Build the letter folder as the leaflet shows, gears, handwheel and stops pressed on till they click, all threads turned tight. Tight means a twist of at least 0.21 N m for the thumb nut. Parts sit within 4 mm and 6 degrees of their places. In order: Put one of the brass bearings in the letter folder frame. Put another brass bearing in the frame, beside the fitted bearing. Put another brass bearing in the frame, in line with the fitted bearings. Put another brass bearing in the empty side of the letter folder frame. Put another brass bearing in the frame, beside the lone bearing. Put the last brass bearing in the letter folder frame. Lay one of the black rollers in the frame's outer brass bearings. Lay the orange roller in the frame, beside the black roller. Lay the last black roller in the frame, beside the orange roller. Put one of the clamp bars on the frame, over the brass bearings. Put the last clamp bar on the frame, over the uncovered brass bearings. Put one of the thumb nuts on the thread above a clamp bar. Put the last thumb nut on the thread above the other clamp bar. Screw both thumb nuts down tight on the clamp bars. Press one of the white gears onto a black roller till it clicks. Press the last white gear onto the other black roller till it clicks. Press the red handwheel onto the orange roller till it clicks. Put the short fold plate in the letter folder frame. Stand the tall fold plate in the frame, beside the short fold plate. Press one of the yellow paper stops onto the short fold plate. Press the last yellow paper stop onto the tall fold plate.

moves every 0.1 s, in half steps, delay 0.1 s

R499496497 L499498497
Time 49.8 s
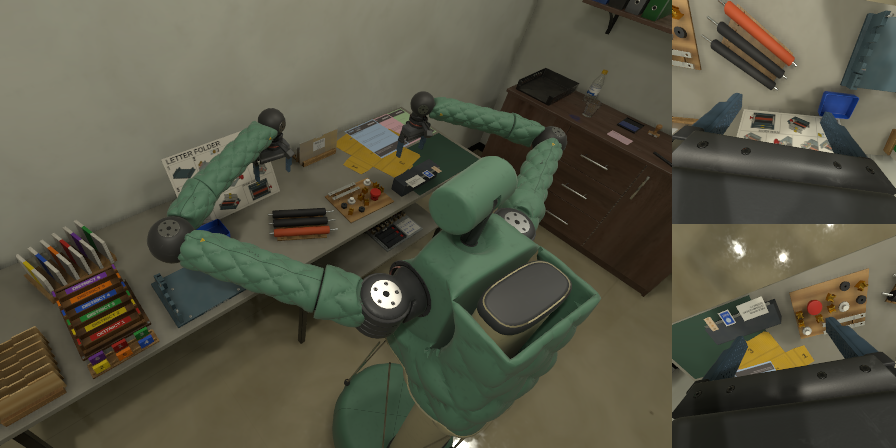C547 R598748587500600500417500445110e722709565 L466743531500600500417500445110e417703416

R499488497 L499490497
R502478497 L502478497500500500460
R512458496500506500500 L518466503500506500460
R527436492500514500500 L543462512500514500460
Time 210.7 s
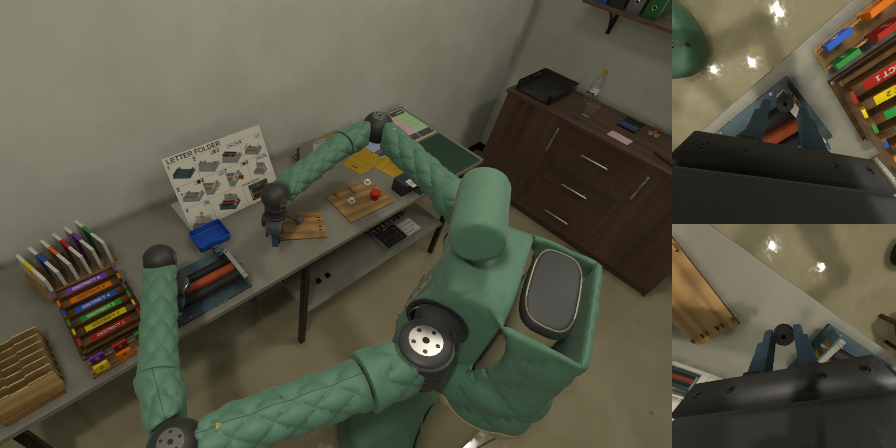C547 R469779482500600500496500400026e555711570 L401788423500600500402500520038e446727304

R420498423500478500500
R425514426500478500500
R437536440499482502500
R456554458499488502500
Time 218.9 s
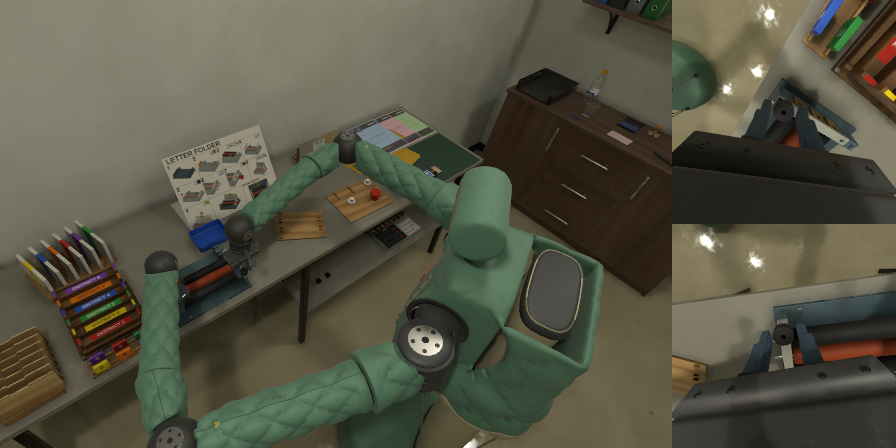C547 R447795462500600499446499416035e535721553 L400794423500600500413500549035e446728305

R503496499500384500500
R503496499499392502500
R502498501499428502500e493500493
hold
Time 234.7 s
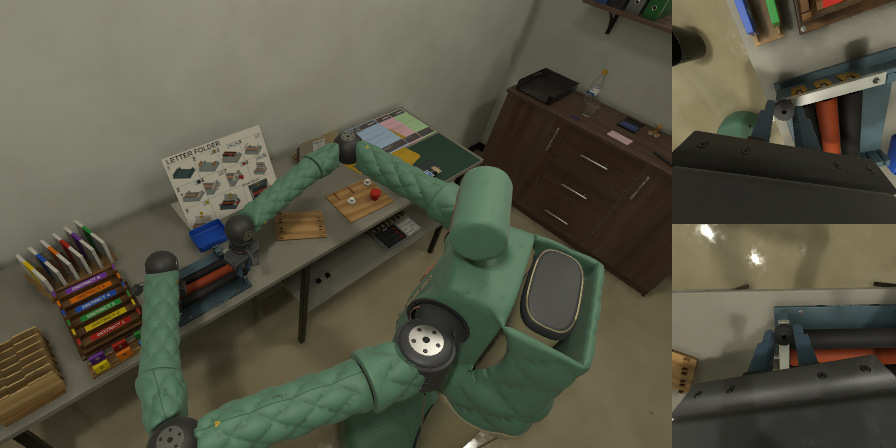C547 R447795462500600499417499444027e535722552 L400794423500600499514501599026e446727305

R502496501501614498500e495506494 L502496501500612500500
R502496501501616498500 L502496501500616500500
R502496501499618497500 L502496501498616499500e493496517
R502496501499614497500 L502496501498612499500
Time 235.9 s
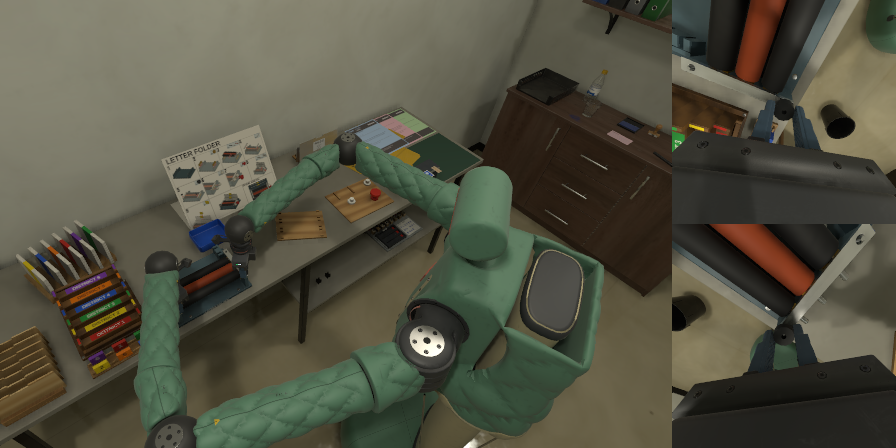C547 R448795462500600499520501598027e535723552 L400794423499600499564500423026e446724305

R501494503500616500500 L502496501499614497500
R501494503500614500500 L502496501499612497500e494502515
R501494503500616500500 L502496501498614499500
R501494503501618498500 L502496501500614500500
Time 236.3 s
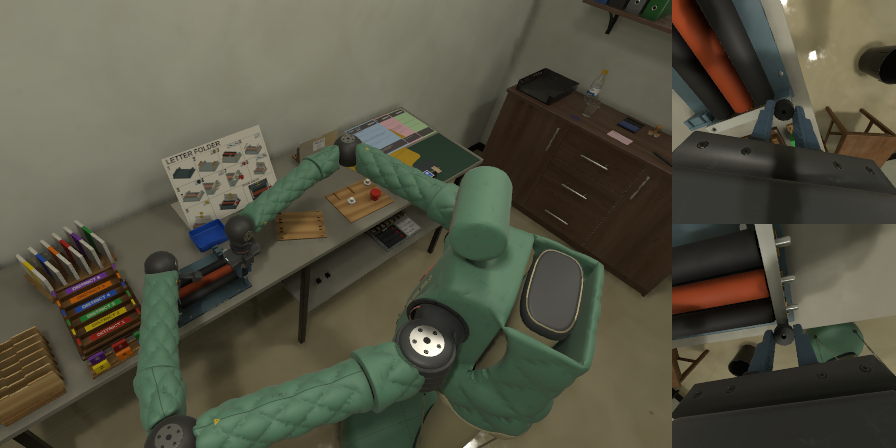C547 R448795461500600499591501542027e535725553 L400794423500600500479500402026e446724305

R501494503499618497500 L502496501500612500500e493498517
R501494503499616497500 L502496501500612500500
R501494503501608498500 L502496501500606500500
R501494503501568498500 L502496501500568500500
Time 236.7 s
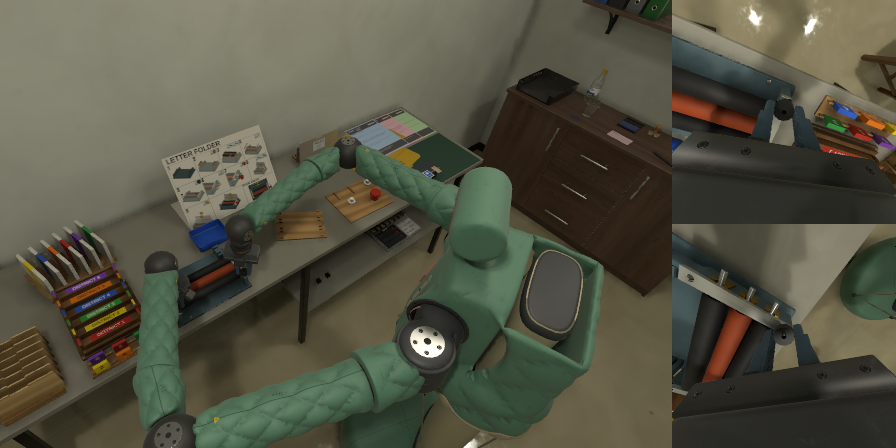C547 R447795461500600499596500473027e536727553 L400794423500600500422500438026e446723305

R501494503501528498500
hold
hold
R501494503500500500510 L502496501500500500510
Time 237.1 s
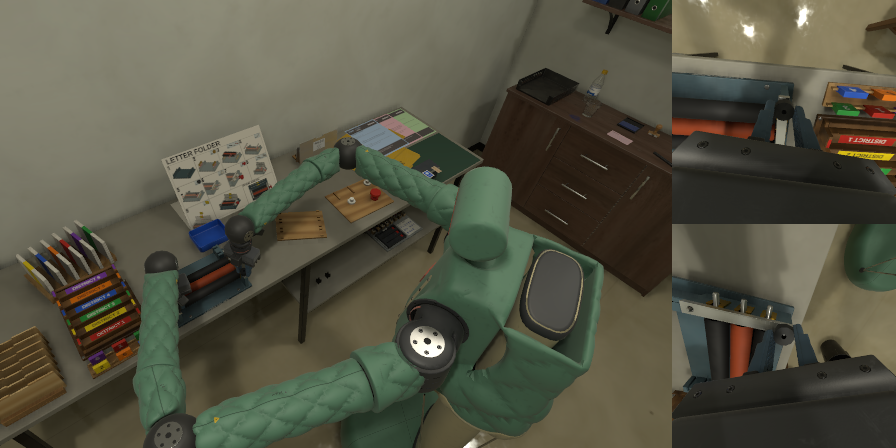C547 R447795461500600499592500461027e536728553 L400794423500600499415500448026e446723305

R501494503500500500508 L502496501500500500509
hold
hold
R506498499500490500500e493500493 L504496501500492500500
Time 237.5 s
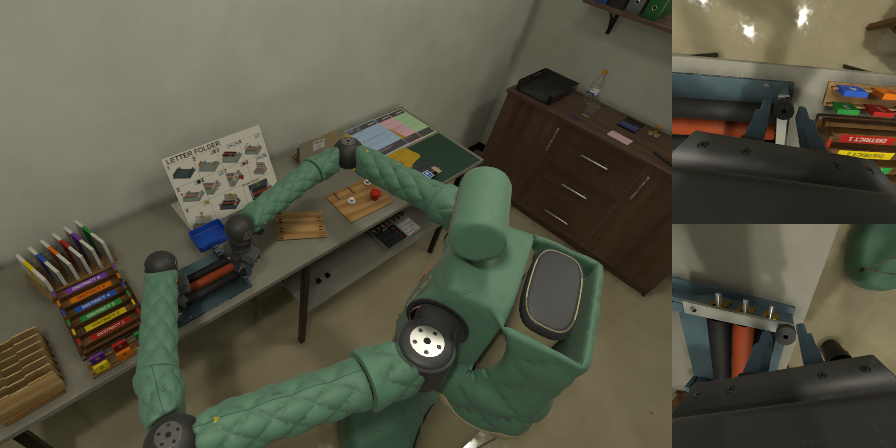C547 R447794462500600499592500461035e536728553 L400794423500600499415500448035e446723306

R506496499500452500500 L503496499499454502500
R503496499500412500500 L503496499499414502500
R503498499500390500500 L504496501500392500500e494504515
R502498501501386503500 L504496501500388500500
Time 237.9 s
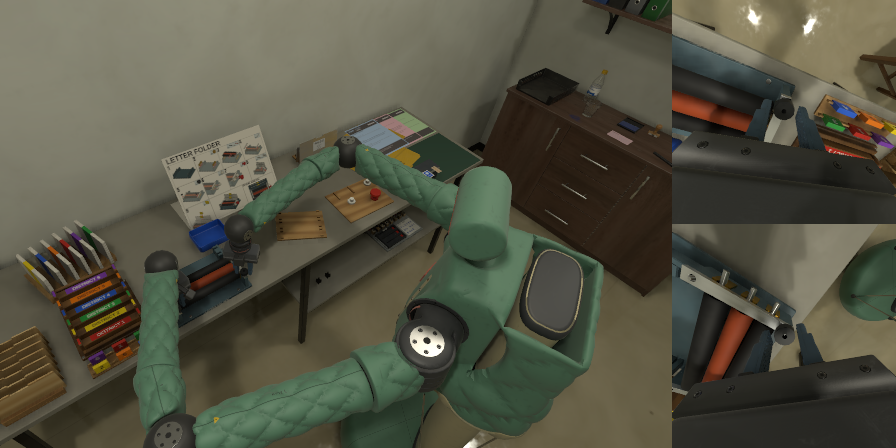C547 R447795462500600499599500512035e535726552 L400794423500600499451499413035e446724305

R503496502501384503500 L502496501499388502500
R503496502499384502500 L502496501501386503500
R503496499500384500500e493494493 L503496499502388501500
R503496499499382502500 L503496499500386500500
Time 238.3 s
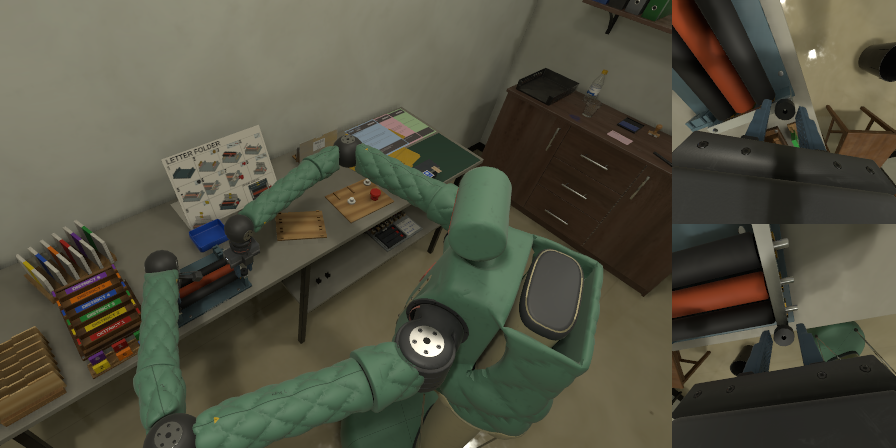C547 R447794462500600499550501587035e535725553 L400794423500600500537500407035e446724305

R501494498501384503500 L503496499500388500500
R503498502501384503500 L503496502499386502500e494504515
R502498501501386503500 L502496501499388502500
R503498502499384502500 L503494502501386503500
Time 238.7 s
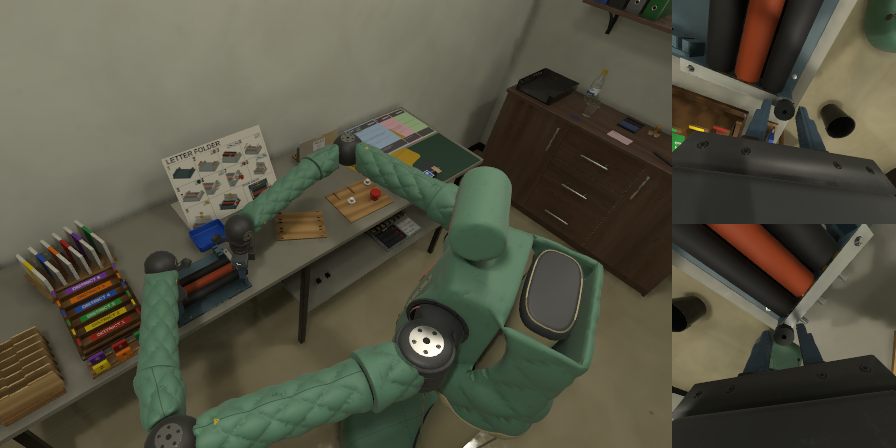C547 R447794462500600499480501598035e535723553 L400794423500600499589500454035e446724306

R503498499500384500500 L504496501502388501500
R503496499500384500500 L503496499500388500500
R503496499499384502500e491500492 L503498499500386500500e495504514
R503496502499386502500 L502498501499388502500
